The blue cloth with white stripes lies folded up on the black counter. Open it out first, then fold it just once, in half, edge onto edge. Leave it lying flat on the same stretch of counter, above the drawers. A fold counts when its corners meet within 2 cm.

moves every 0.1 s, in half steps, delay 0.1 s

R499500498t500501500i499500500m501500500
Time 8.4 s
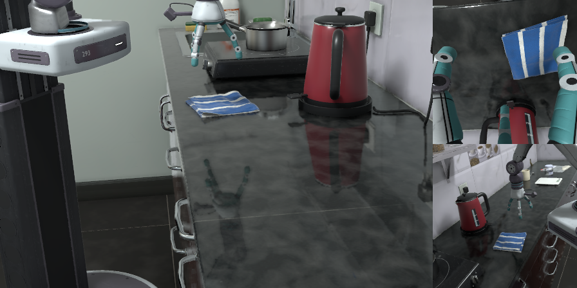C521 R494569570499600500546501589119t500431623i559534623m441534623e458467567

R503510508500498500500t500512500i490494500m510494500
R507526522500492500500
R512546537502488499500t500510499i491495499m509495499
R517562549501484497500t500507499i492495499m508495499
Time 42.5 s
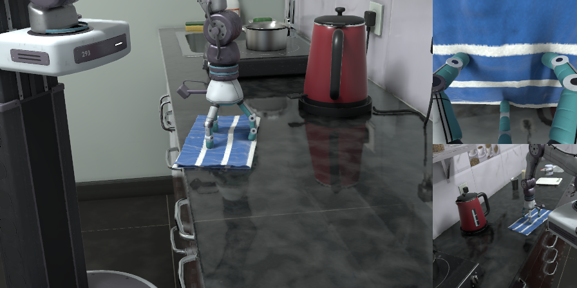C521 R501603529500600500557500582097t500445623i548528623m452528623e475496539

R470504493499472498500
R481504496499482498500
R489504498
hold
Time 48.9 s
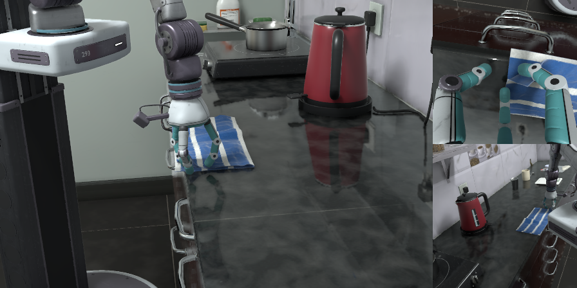C521 R486601490506600494522505597033t500477623i520512624m480511624e460496516

R489498509502464506500t500501500i498499499m502499499
R489498509502464506500t500507498i491495496m509495496
R489498509503464505500t500503500i498499500m501499500
R489498509503464505500t500506498i493496497m507496497
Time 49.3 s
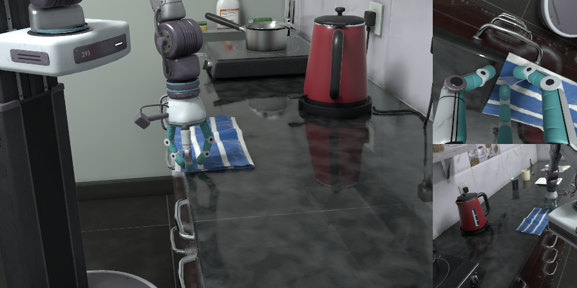C521 R484601491504600496499504600022t500481622i515508622m485508622e460496516

R489498509503466505500t500499500i501501501m499501501
R489498509503466505500t500498501i503502501m498501501
R491498508503468505500i504502502m496502502
R494498506502480503500t500499501
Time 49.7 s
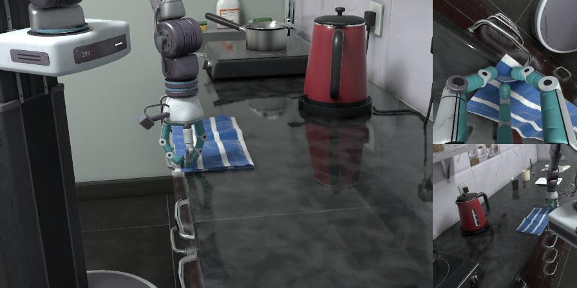C521 R483601493501600499474501596022t500481623i515509622m485508622e460496516

hold
hold
R497500499500500500500
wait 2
R496502498
R495504496
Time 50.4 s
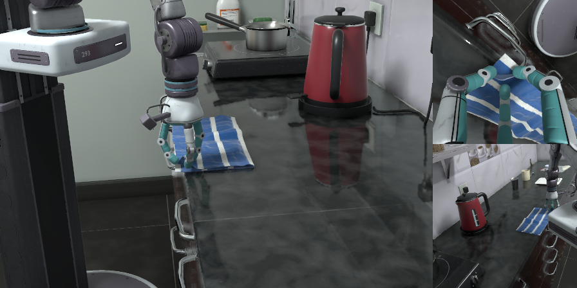C521 R482601494500600500468500595024t500481623i516509623m484509623e460496516

R495504496
hold
hold
hold
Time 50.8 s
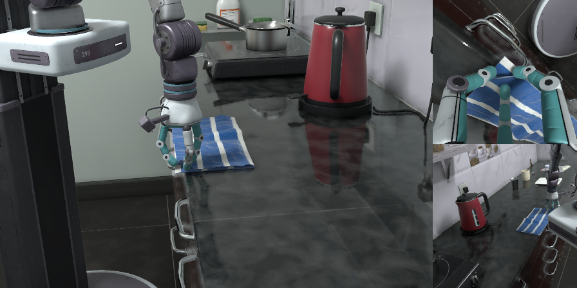C521 R482602493500600500468500595024t500481623i516509623m484509623e460496516

Rt500505500i496498500m504498500
hold
Rt500505500i496498500m504498500
Rt500505500i496497500m504497500
Rt500505500i496497500m504497500
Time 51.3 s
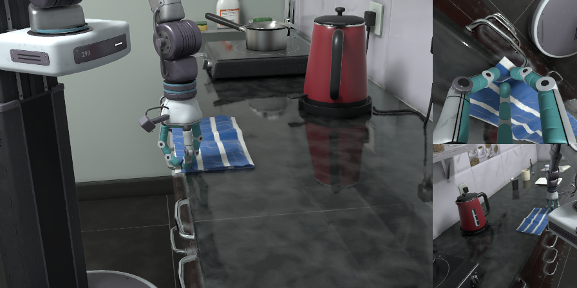C521 R482602493500600500468500595015t500486623i513507623m487507623e460496516

Rt500505500i495497500m505497500
Rt500505500i495497500m505497500
Rt500505500i495497500m505497500
Rt500505500i495497500m505497500
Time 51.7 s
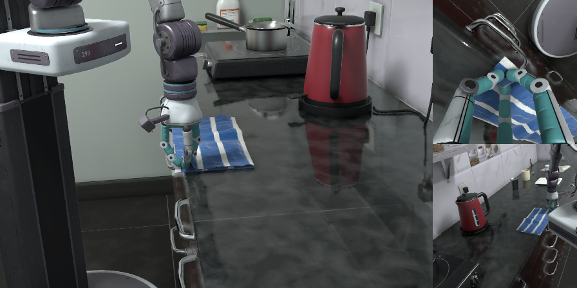C521 R482602493500600500468500595004t500492623i508504624m492505624e460496516

Rt500506499i495497499m506497499
Rt500507499i493496500m508496499
Rt500507499i492495501m503498498
Rt500508496i489494495m512493493
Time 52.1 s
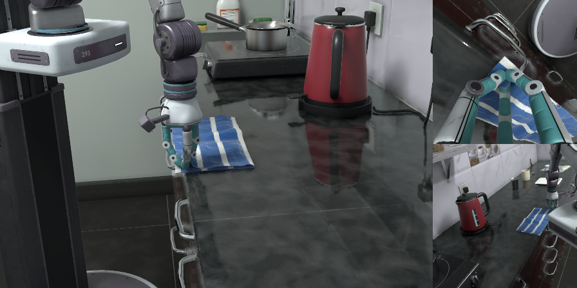C521 R482602493500600500468500595000t500495625i505503626m492504626e460496516

Rt500518489i479488482m524486483
Rt500525483i471483470m533481472
Rt500526481i469482468m534480469
Ri470483470
hold
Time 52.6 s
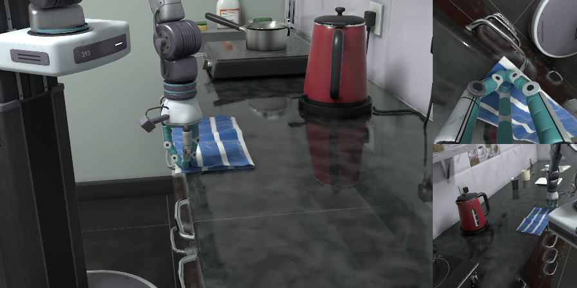C521 R482602493500600500468500595000t500496625i504502625m492504626e460496516

hold
R511490514502502503500
R525480529505506504500
R535474537506508506500
R537474540504510507500
R540478541504514507500
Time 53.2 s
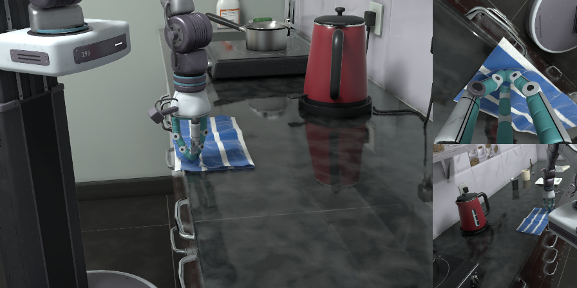C521 R486599498497600503471497596000t500496625i504502625m492504626e463495519

R543484542502518506500
R545490540500520504500
R546492539500520504500
R547494537499520503500
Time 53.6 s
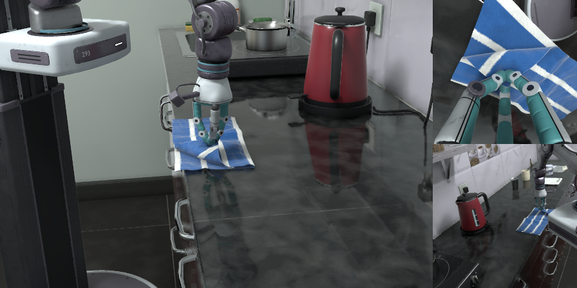C521 R497595508493600505485494599000t500496625i504502625m492504626e469496528

R549498536498520501500
R547500534497520499500
R546500532496518498500
R543498527496514498500
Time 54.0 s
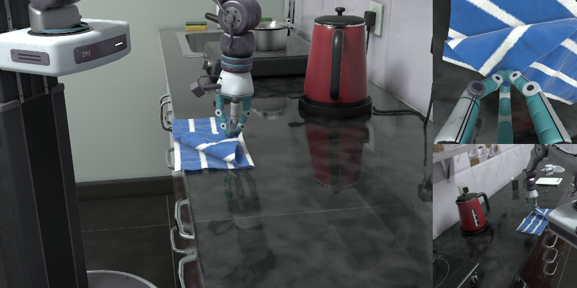C521 R506595515492600504498495600000t500496625i504502625m492504626e473499532

R536500523498512497500
R519500512
R505500504
hold
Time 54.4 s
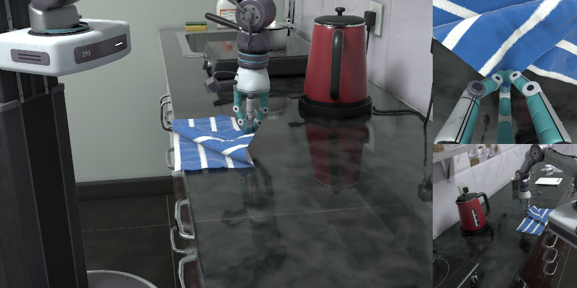C521 R514595519493600503506498600000t500496625i504502625m492504626e476502536

hold
hold
hold
hold
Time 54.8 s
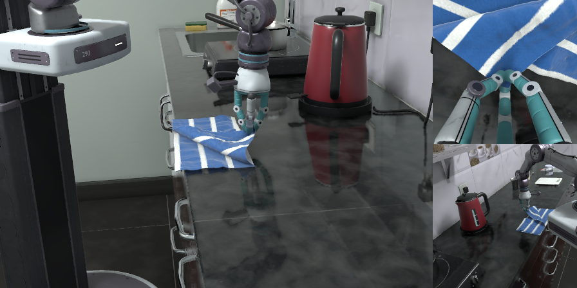C521 R514595519493600503506498600000t500496625i504502625m492504626e476502536

R515500505498508497500
R534502512496516493500
R545504514495522492500
R548502512497524492500
